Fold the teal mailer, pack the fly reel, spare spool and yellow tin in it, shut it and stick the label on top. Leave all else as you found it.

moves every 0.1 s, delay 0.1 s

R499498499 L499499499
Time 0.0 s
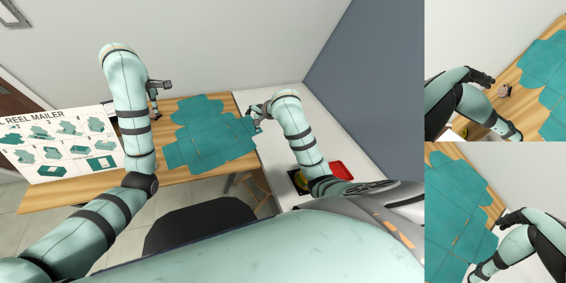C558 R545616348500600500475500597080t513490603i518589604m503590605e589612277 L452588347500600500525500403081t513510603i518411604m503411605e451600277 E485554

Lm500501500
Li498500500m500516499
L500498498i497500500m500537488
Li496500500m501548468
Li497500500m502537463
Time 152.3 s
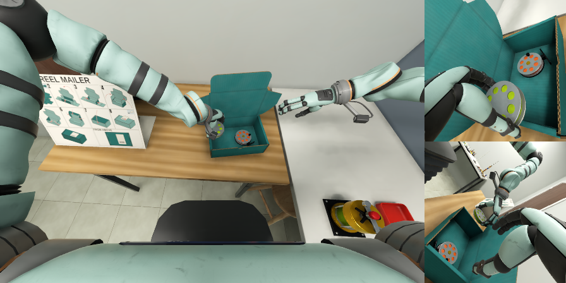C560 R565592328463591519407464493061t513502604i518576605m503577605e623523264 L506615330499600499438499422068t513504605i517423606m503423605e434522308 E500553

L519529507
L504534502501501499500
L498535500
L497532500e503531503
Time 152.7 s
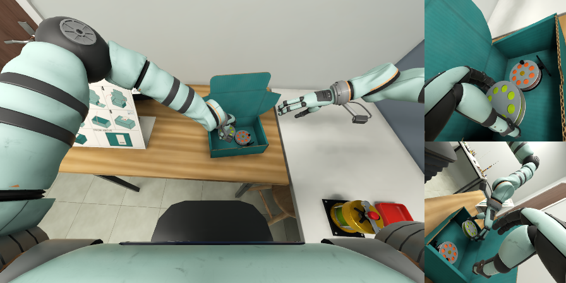C560 R565592328463591519407464493061t513502604i518576605m503577605e622523264 L516628334500600499436499423068t513504605i517423606m503423605e444535311 E500553

L498526499
L499519499
L499512499
L499508498
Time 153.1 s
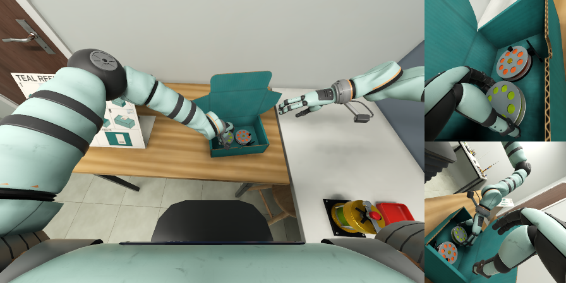C561 R565591328463591520407464493061t513502604i518576605m503577605e623523264 L516639334500600500436500423068t513504605i517423606m503423605e445546311 E500553

L499504499
L498502499
L499500499
hold
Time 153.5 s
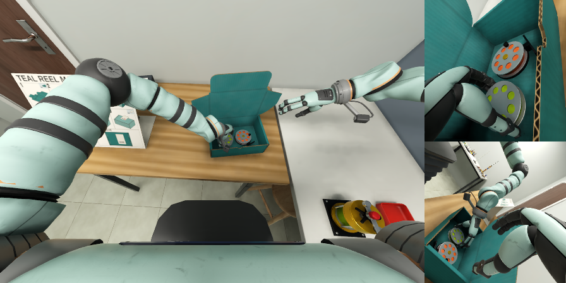C560 R565591328463591520407464493061t513502604i518576605m503577605e623523264 L516642334500600500436500423068t513504605i517423606m503423605e445549311 E500553

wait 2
L499499499t500492501i500506500m501504500
Lt501500500i500501500m500501500
Lt500501500i500499500m500499500
Lt500501500i500498500m500498500
Lt500501500i500497500m500497500
Lt500501500i500497500m500497500
Lt500507497i500493500m500489500
hold
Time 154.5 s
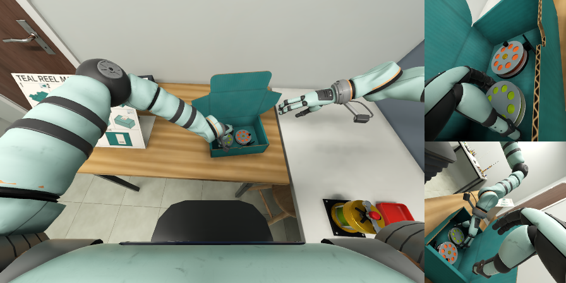C560 R565591328463591520407464493061t513502604i518576605m503577605e623523264 L516642334500600500436500423075t513508604i518420606m503420605e445549311 E500553

Lt500505498i500494499
Lt501500500i500496499
Lt500497501
Lt500497501
hold
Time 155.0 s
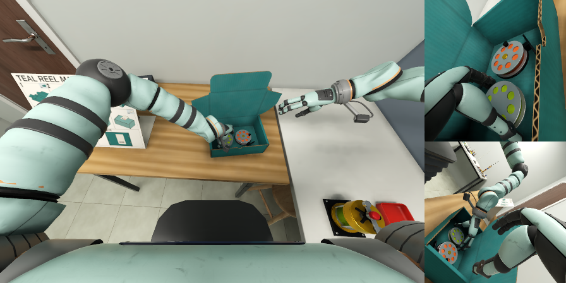C560 R565591328463591519407464493061t513502604i518576605m503577605e623523264 L516642334500600500436500423081t513513602i518411604m503410605e445549311 E500553

Lt500499501
L499496499
L499492499
L499484499
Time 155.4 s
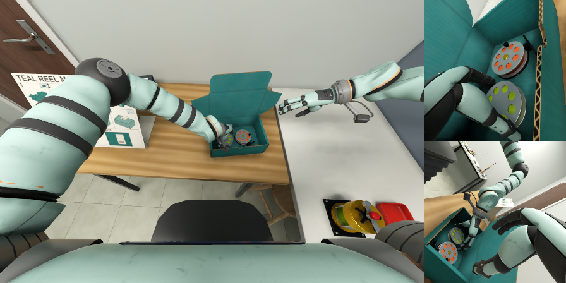C560 R565591328463591519407464493061t513502604i518576605m503577605e623523264 L516642334500600500436500423081t513510603i518411604m503410605e445549311 E500553

L499475499
L499466499e501470499
L499459499e502462497
L499465499e501468496
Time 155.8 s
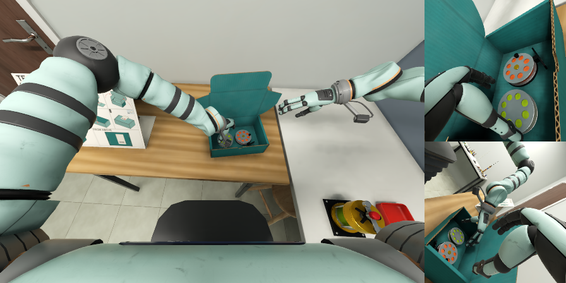C560 R565591328463591519407464493061t513502604i518576605m503577605e623523264 L516630334500600500436500423081t513511603i518411604m503410605e444540311 E500553

L499483499
hold
hold
L499499499
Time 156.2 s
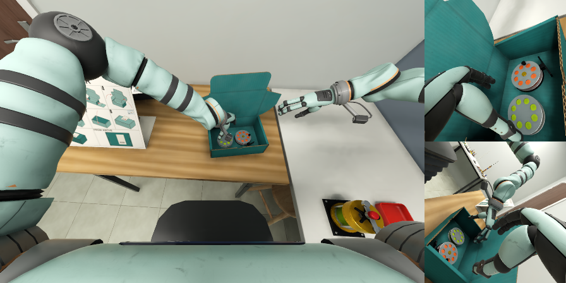C560 R565592328463591519407464493061t513502604i518576605m503577605e623523265 L516624334500600500436500423081t513511603i518411604m503410605e444532310 E500553

hold
hold
L499498498
hold
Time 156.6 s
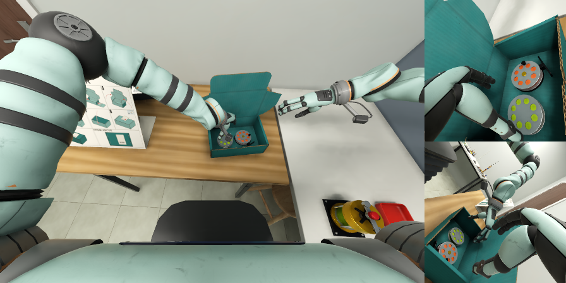C560 R565592328463591520407464493061t513502604i518576605m503577605e623523264 L516624334500600500436500423081t513511603i518411604m503410605e444532310 E500553

hold
L498492499t500497501i500503501m501503500
L496485498500500499500t500494502i500504501m501502500
L485486495498502495500t500498501i500502501m500502500
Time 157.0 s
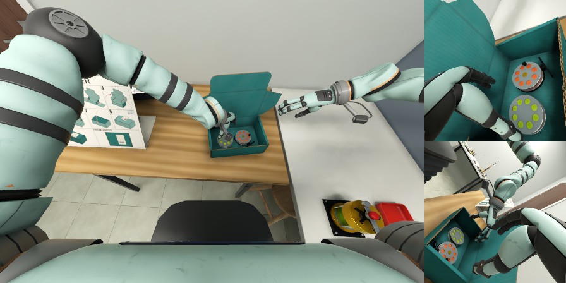C560 R565592328463591519407464493061t513502604i518576605m503577605e623523264 L515622334500600500436500423081t513510604i518412605m503412605e443531310 E500553

L471489493497505490500m500501500
L457486490498508485500
L446480488499509482500
L443475486502509482500
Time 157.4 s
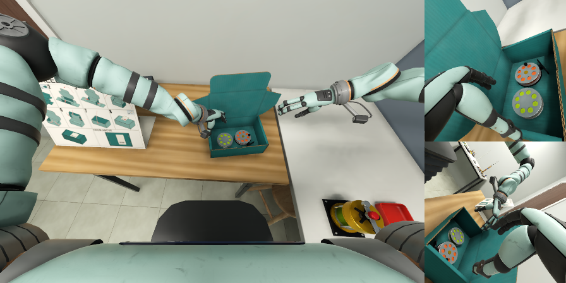C560 R565592328463591519407464493061t513502604i518576605m503577605e622523264 L502616331517598496430510429081t513508604i518413605m504413605e422531308 E500553

L444472485504508483500
L445471486506508487500
L446471487508508490500
L445472487509507494500
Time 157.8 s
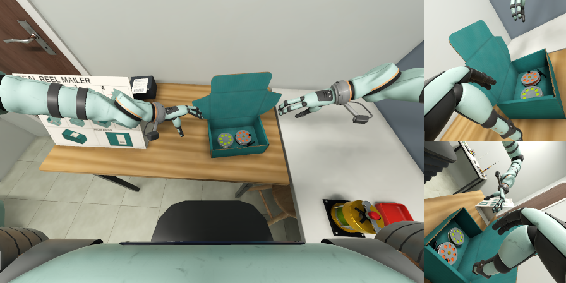C560 R565592328463591520407464493061t513502604i518576605m503577605e623523264 L478603326539592500427531440081t513508604i518413605m504413605e389534290 E500553

L444473488510507497500
L444475489509506500500
L443477490507505503500e484482450
L443478490506504505500
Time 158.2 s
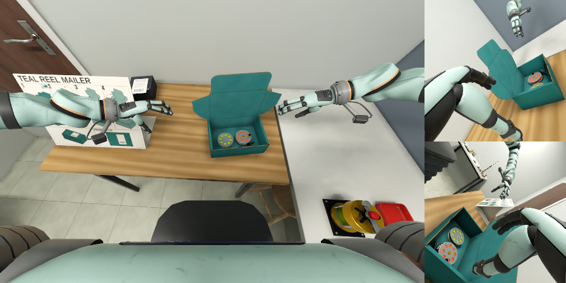C560 R565592328463591519407464493061t513502604i518576605m503577605e623523265 L454592322542590510423542452081t513508604i518413605m504413605e373526266 E500553

L443479490504503507500
L443478491503502508500
L442478491501500508500
L443477490500498507500
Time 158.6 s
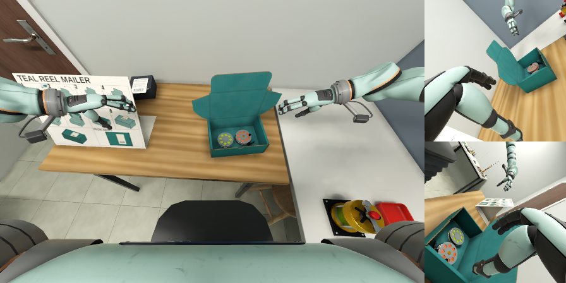C560 R565591328463591520407464493061t513502604i518576605m503577605e623523265 L428583318534593515417537457081t513508604i518413605m504413605e368525243 E500553

L444475489499496507500
L445473488498495506500
L446472486498494504500
L447470484498493503500
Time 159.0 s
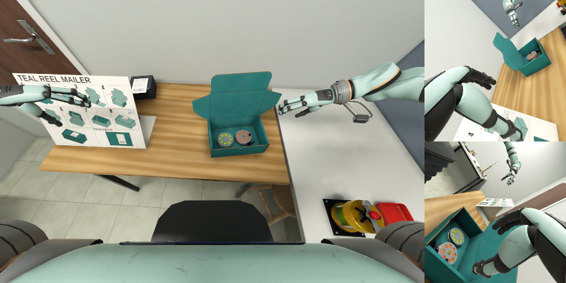C560 R565591328463591519407464493061t513502604i518576605m503577605e623523265 L403572314524596516417529452081t513508604i518413605m504413605e367528227 E500553

L452470483497492502500
L469481489
L486493496499498500500
L494497500
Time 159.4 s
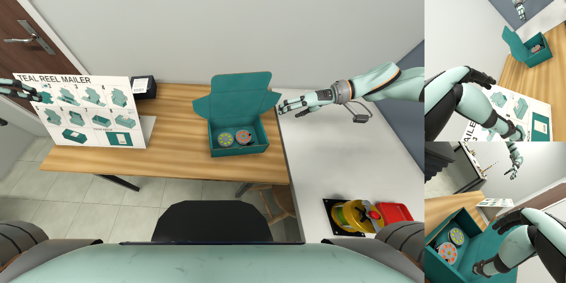C560 R565591328463591520407464493061t513502604i518576605m503577605e623523265 L386563309521597515421526444081t513508604i518413605m504413605e369529220 E500553

L497498500
L498498499
L498498499
hold
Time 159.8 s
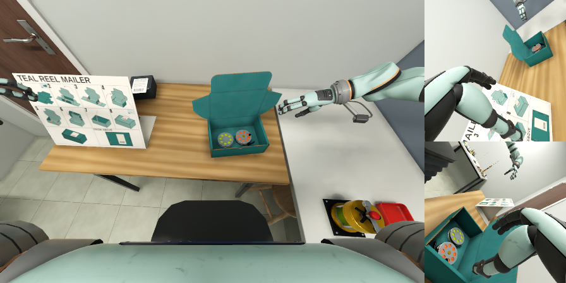C560 R565592328463591519407464493061t513502604i518576605m503577605e623523265 L385563309521597515421526444081t513508604i518413605m504413605e368529220 E500553

hold
hold
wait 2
L502499499
hold
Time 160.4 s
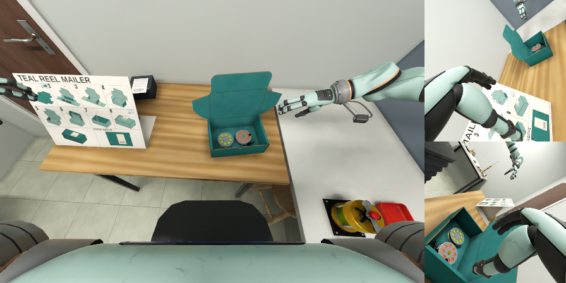C560 R565592328463591519407464493061t513502604i518576605m503577605e623523265 L384563309521597515421526444081t513508604i518413605m504413605e368529220 E500553

hold
hold
B499502498
B497507492
B495515483
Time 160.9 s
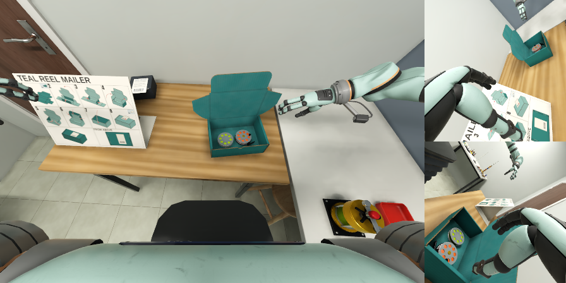C560 R565592328463591519407464493061t513502604i518576605m503577605e623523265 L385563309521597515421526444081t513508604i518413605m504413605e368529220 E500553

B492523473
B490530464
R496497498 B488537456
B486544449
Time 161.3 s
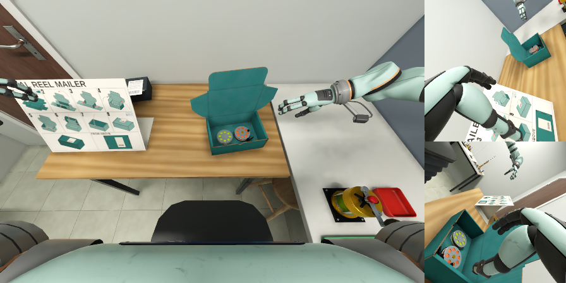C560 R564592328463591519407464493061t513502604i518576605m503577605e622523264 L384563309521597515421526444081t513508604i518413605m504413605e367529220 E500553

B484549443
B483554437
B483558431
B482562427
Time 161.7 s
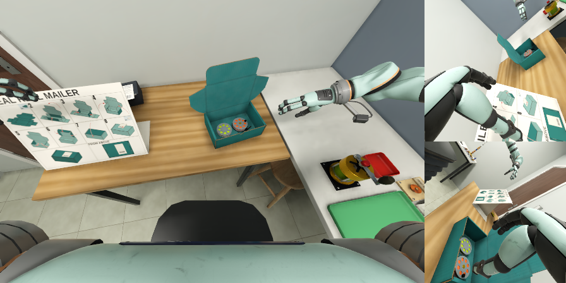C560 R565592328463591520407464493061t513502604i518576605m503577605e622523265 L385563309521597515421526444081t513508604i518413605m504413605e368529220 E500553

B481565424
B480566423
B480566422
B481566422
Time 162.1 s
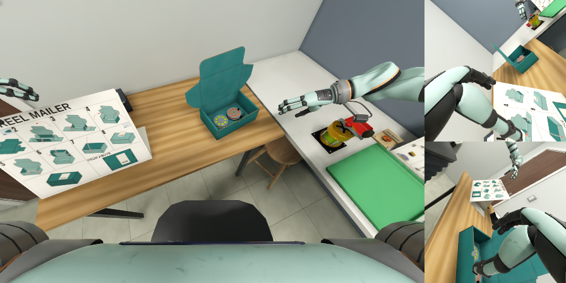C560 R565592328463591520407464493061t513502604i518576605m503577605e623523265 L385563309521597515421526444081t513508604i518413605m504413605e368529221 E500553

B481565424
B482562427
B482559431
B483555436
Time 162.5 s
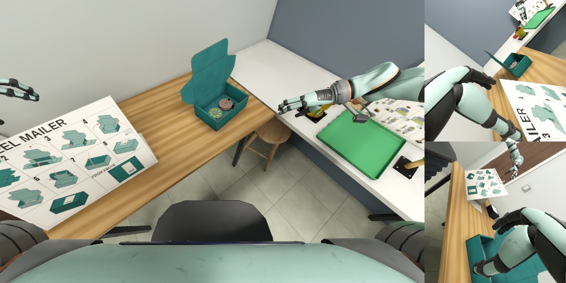C560 R565591329463591520407464493061t513502604i518576605m503577605e623523266 L385563309521597515421526444081t513508604i518413605m504413605e369529221 E500553

B485550441
B486544448
B488538455
B490531463
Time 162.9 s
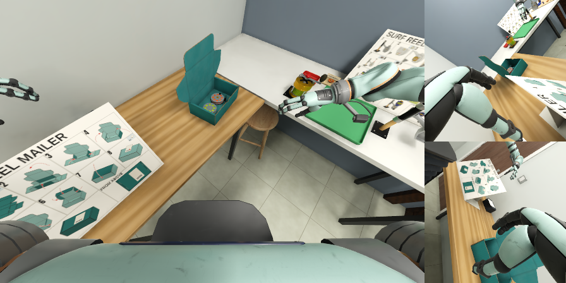C560 R565591329463591520407464493061t513502604i518576605m503577605e624523266 L385563309521597515422526444081t513508604i518413605m504413605e369529221 E500553

B492524472
B494516481
B497508490
hold
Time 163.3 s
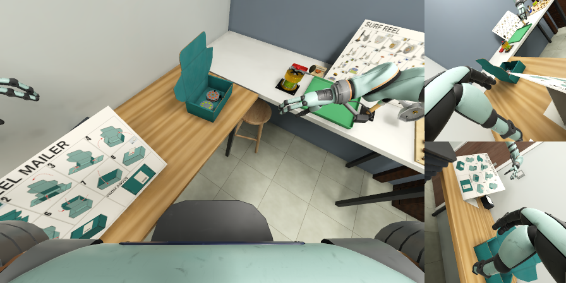C560 R566591328463591520407464493061t513502604i518576605m503577605e624523265 L385563309521597515422526444081t513508604i518413605m504413605e370529221 E500553

hold
hold
hold
hold
